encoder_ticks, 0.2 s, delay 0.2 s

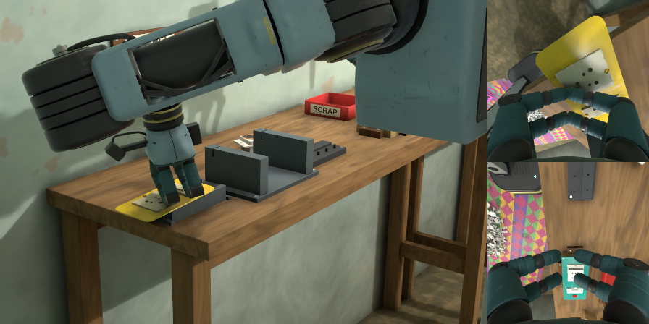R joints 104 91 -104 108 -90 89 -163, 394 -432 144, 0 0 -100, 100 0 0, 14, tips 19 -15 109, 19 15 109, -19 15 109, -19 -15 110. L joints 64 45 -81 110 -103 81 30, 408 131 27, -6 -16 -98, 84 -54 4, 0, tips 19 6 109, 19 -6 109, -19 -5 108, -19 5 108. Torso joints 673. Base. Camera -313 898 434, 59 -75 -31, -79 -62 0
3227,3088,860,3278,1025,3061,189,14,19,-15,109,19,15,109,-19,15,109,-19,-15,110,2779,2562,1121,3299,872,2967,2393,0,19,6,109,19,-6,109,-19,-5,108,-19,5,108,673,0,0,2048

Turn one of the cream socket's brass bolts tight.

3227,3088,860,3276,1026,3060,187,13,19,-15,109,19,15,109,-19,16,109,-19,-15,110,2810,2547,1086,3287,896,3009,1849,0,19,-6,98,19,11,93,-19,10,94,-19,-10,94,673,0,0,2048
